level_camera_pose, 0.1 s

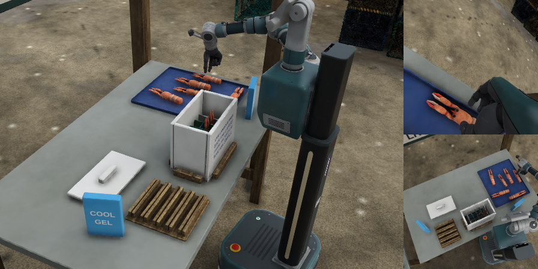R 70 1006 1968, -15 95 -27, 44 31 85, 18, tips 15 24 124, 15 70 125, 6 43 74, -10 40 66, -22 39 59. Base. Camera 1063, 2 58 81, 100 -4 0
R518751742485595473544531585018t500500500i500500500m500500500r500500500l500500500 B500500500

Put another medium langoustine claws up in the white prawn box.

R518755740483594469543535583018i500499500
